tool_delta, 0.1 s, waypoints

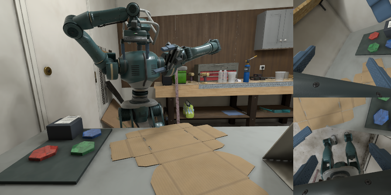R -52 -58 752, 0 100 0, -95 0 -31, 110. L 64 -30 695, -76 17 -63, -27 79 55, 110. Base. Camera 331, -1 20 98, 100 4 0

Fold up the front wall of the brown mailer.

R500500500 L534594499464525551500 B500500500
